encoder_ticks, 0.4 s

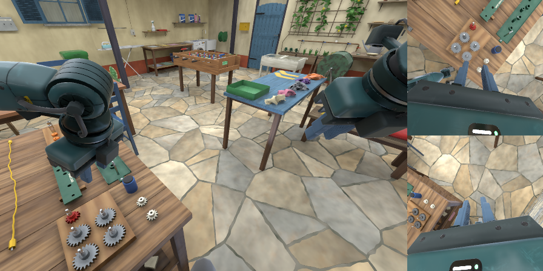R joints 130 64 -90 134 99 -93 70, 367 -223 408, 51 0 -86, 1 -100 0, 25. L joints 126 47 -108 129 -80 103 -32, 358 237 316, 16 39 -91, 95 -31 3, 30. Torso joints 483. Base. Head 0 35. Camera 117 0 578, 82 0 -58, 0 -100 0
3530,2775,1023,3570,3177,988,2840,25,3480,2583,818,3514,1136,3215,1681,30,483,0,0,2048,2047,2451

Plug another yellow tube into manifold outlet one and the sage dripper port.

3531,2775,1024,3570,3178,987,2840,25,3454,2568,747,3458,1192,3187,1945,30,483,0,0,2048,2046,2450
